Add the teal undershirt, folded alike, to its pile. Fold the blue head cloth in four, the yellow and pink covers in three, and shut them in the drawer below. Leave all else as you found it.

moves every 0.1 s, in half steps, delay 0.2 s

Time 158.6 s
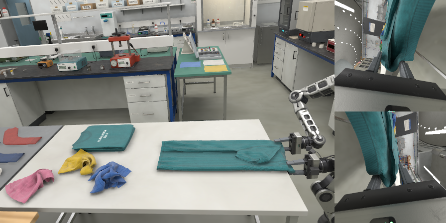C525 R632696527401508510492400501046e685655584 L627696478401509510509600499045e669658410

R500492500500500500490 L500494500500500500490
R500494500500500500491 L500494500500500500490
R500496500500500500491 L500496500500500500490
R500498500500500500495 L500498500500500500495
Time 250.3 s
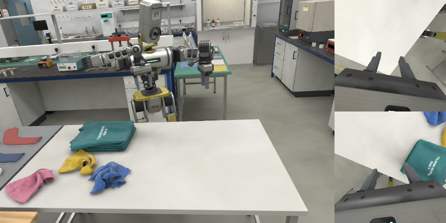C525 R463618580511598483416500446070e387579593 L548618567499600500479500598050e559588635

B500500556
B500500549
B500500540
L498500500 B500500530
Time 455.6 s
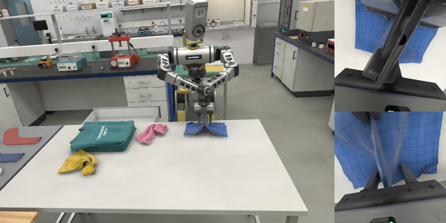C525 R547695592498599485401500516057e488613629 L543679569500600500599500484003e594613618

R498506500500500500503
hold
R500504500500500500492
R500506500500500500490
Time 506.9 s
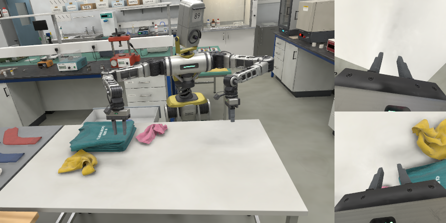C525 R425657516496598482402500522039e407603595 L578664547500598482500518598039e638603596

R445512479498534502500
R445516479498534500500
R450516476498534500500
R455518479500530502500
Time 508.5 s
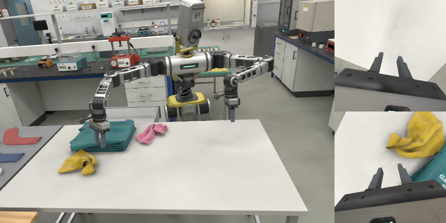C525 R403664506487598484426502568042e413604587 L578664547500598482500518598039e638602596

R493514484488528489500
R491516484488530489500
R489518482488530489500
R489520484487528491503
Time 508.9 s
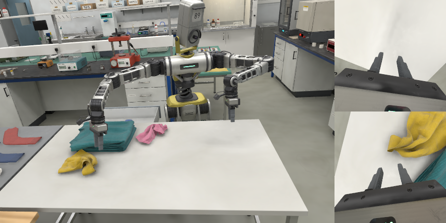C525 R402666503490597478441512580042e413606587 L578664547500598482500518598039e638602596

R489522484487528491500
R489524484486530489500
R489526484486530489500
R487526483487528491500
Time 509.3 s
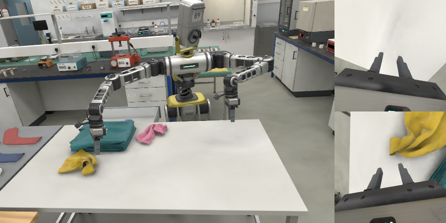C525 R399671499491595470464525590045e413609586 L578664547500598482500518598039e638602596

R489528484487528491500
R489530484487528491500
R485532483489530494500
R481534482493530497500e522512480
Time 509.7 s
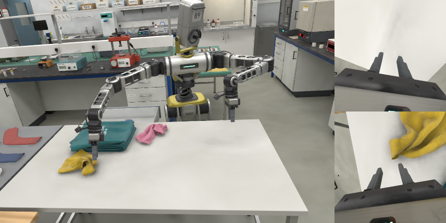C525 R397677496491593464483534592045e414611586 L578664547500598482500518598039e638602596

R485538485494530499500
R486542487496528501500
R491542494498518502500
R494536497
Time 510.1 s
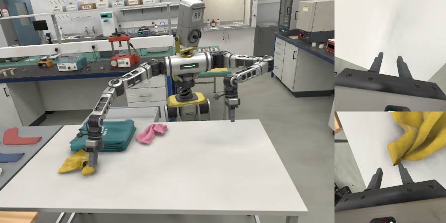C525 R393684493484591461504540592045e418615582 L578664547500598482500518598039e638602596

R498526500
R500518500
R500510500
hold
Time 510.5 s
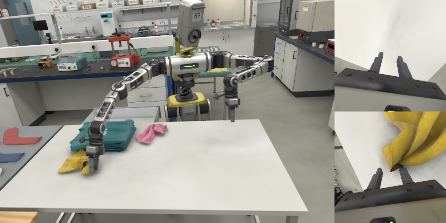C525 R393692492482591462509540591045e423619579 L578664547500598482500518598039e638602596

hold
hold
R500500500500500500497
R500500500500500500487
R502502502
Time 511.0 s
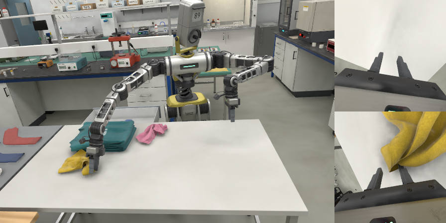C525 R392692492482591462509540591045e423620578 L578664547500598482500518598039e638602596

R502504502500500500490
R500504502
R500504500498500498490
R500504500
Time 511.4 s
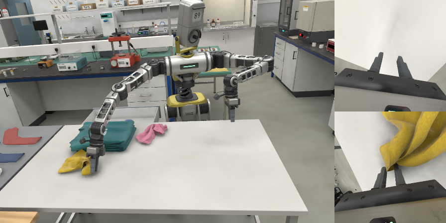C525 R393693492482590462509540591022e423620579 L578664547500598482500518598039e638602596

R500504502500500500494
hold
R500504502
hold
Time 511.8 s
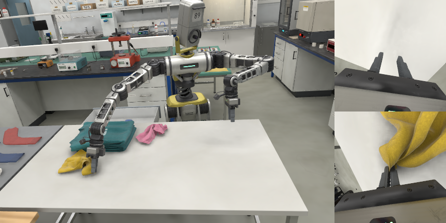C525 R393693492482590461509541591004e423621579 L578664547500598482500518598039e638602596

R500502500
R500502500
hold
hold
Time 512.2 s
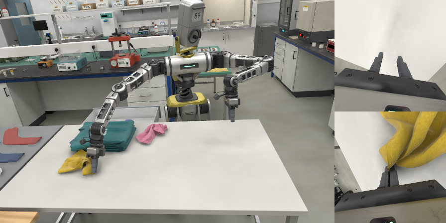C525 R393694492482590461509541591003e423621579 L578664547500598482500518598039e638602596

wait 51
R502486498500498500500
R507470495
R512450492498498500500
R518438489498496502500
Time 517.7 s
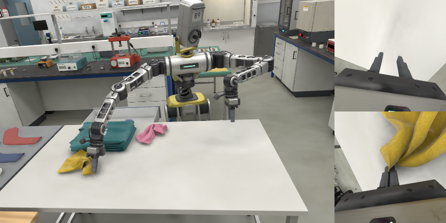C525 R393691492483590461508541591002e422619580 L577664547500598482500518598039e638602596

R520434490498494502500
R524436492498494500500 L500500500500500500503
R525438495498494500500e484464511 L498500500501498504500
R529440496500494502500 L498498502502496509504
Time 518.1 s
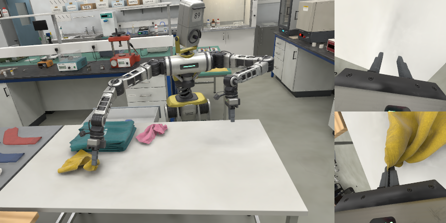C525 R397679490483590459505542590002e418614582 L578664547500598482500518598040e638602596

R533442498504494503500 L498498502502494513500
R536444501505492505500 L497496504504492513503
R540446502505492505500 L493494505503492515500
R544446503505492505500 L493494505503492515504
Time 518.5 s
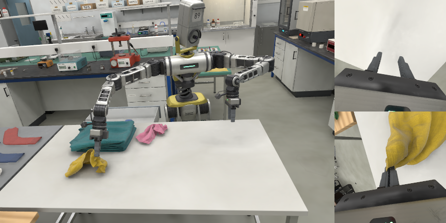C525 R405665490483590459499541591002e415606584 L577664547493598484495516599049e639603598

R548446503503492505500 L495494505503492515500
R550448504503492505500 L493492505503492515503
R550452504506492503500 L493492507503492515500
R550452504506492503500 L493494507503492515503
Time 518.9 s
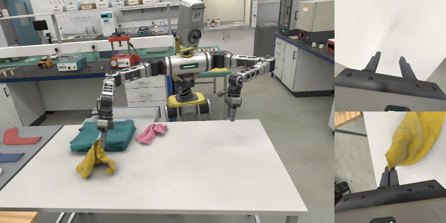C525 R413655490483590460493539592002e415603584 L576662548484598485488513598056e641604600

R550452506505492505500 L493496507503492515500
R549452508505492505500e512472488 L491496506503490517500
R549452508505490505500 L491496506500488518500
R547452509505486505500 L489496506498488520504
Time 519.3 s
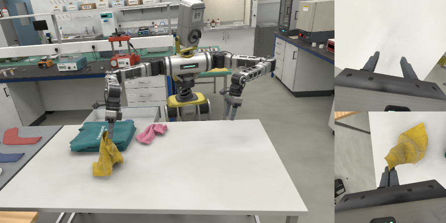C525 R424644492482591463486535593002e417599582 L574661550474596486481509598059e643605603

R547452511505484505500 L486498508494486519500
R548452513505484507500 L484498507494484521500
R548452515505484507500 L484498509494486521500
R550454516505484505500 L482498509494486521500
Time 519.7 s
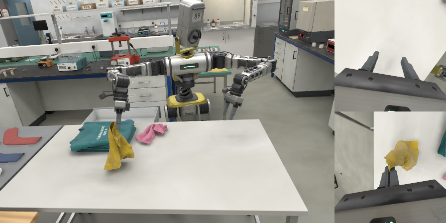C525 R434634494482592464476531592002e419594581 L571661551462591481470508595063e646607608

R550456518505484505500 L480496508492484521500
R549456520505484507500 L480496510492484521504
R551456522505484507500 L477496512494486521500
R551456522505484505500 L478498510494486521500
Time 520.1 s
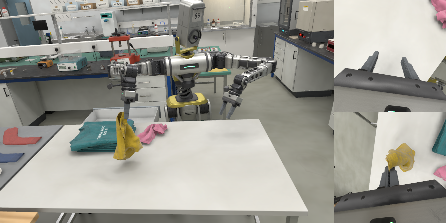C525 R445624497482592465463526589002e422590579 L567660553451583471458507590064e649610614

R550458524507484505500e520470492 L478498510494486521500
R550458524507484507500 L478496510494484521503
R553460522505484507500 L478496510492484521500
R553462522505484505500 L478496508492486521500
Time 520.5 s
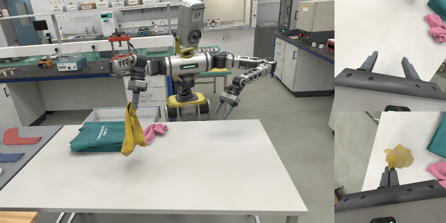C525 R457613503481592467450520584002e426583577 L562659555442571461446503584070e651612620

R553464522503484505500 L476494508488486522500
R553466522503482505500 L476494508484486521500
R555466523504480503500 L476494508482486519500
R557466523504480503500 L475492505480486519500
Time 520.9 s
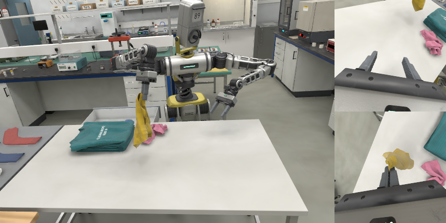C525 R467606507481593467441516579002e430580575 L557658557437559450438501579070e652615623

R556468525504480503500 L474490507480486521500
R556468527504480503500e527472497 L474490507480486521500
R558468528504480503500e528460503 L472490507480486519500
R556470525504480503500e530460504 L472490507480486519500
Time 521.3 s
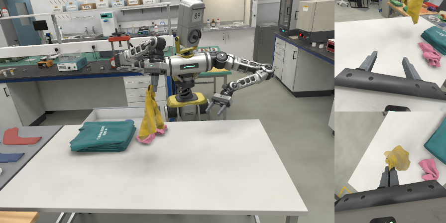C525 R481598514485593467428512568002e437574574 L551656559436540435429501571070e650627628

R552474524504482503500e527464505 L476490506482486517500e475562522
R545480521504486503500e525468507 L478490506485488515500e474556519
R533484517502488502500e519478506 L483492505488492512500
R524490511500492500500 L489496502492494509500
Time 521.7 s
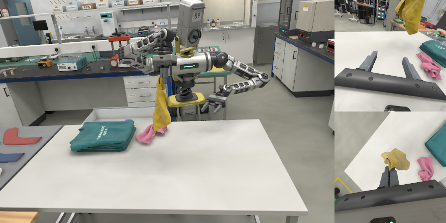C525 R491593518487594467420509559002e442568574 L546654560438525425423501564070e646638631

R511494506500496500500 L494498501
R504498503
R500500500 L500500500498500500500
L500500500
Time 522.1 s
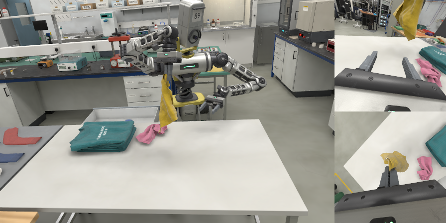C525 R495591520488594467417509555002e445565575 L544653561440518422421499561070e643645634

hold
hold
hold
hold
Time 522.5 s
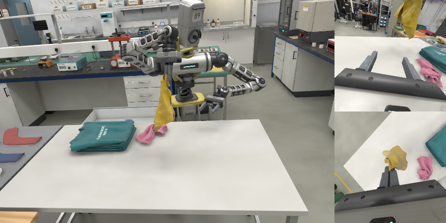C525 R495591520488594467417509555002e445565575 L544653561440517422421500561070e642646634

hold
hold
hold
hold
